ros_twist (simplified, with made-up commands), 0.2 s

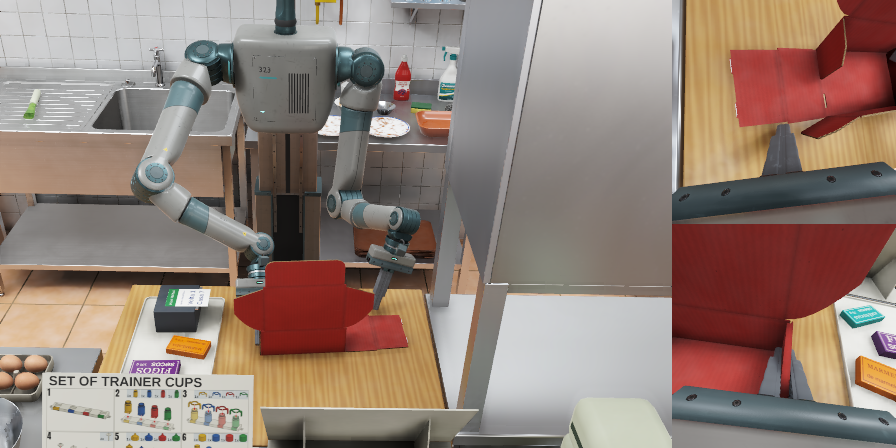R 690 -39 33, 79 7 -61, 9 -100 0, 9. L 526 273 29, 30 -29 -91, 8 -94 32, 0. Base. Camera 2089 94 1264, -85 3 -53, 2 100 3

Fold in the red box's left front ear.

right_twist: {linear: {x: 0.084, y: -0.085, z: 0.000}, angular: {x: 0.01, y: 0.03, z: 0.14}}
right_gripper: {position: 0.000}
left_twist: {linear: {x: -0.080, y: -0.178, z: 0.000}, angular: {x: -0.09, y: 0.01, z: 0.12}}
left_gripper: {position: 0.000}
cmd_vel: {linear: {x: 0.000, y: 0.000}, angular: {z: 0.00}}
